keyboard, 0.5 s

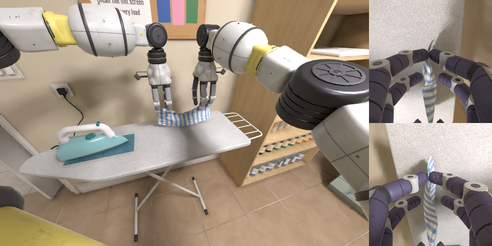R 109 335 678, 0 100 0, 24 0 -97, 0, tips 29 -16 234, 29 8 234, -29 36 234, -29 -36 234. L -124 335 624, 0 100 0, -24 0 97, 0, tips 29 8 232, 29 -16 231, -29 -30 234, -29 31 234. Camera 1354, 0 58 82, 100 0 0

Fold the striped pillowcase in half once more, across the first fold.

L> a4 r11 k1 j2
